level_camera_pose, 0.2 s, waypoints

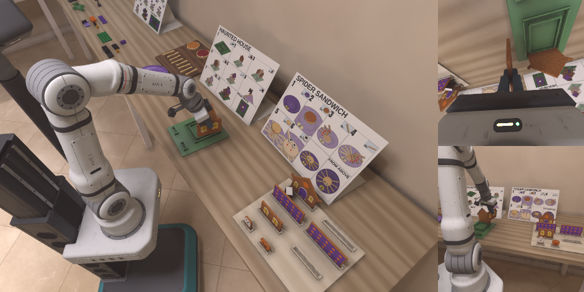R -76 762 716, 30 94 15, -34 -4 94, 6. Base. Camera 912, -4 78 62, 100 5 0
R481690429530594515466496594006 B500500500

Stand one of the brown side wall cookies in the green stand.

R475707444533593518454500589000 B499500500
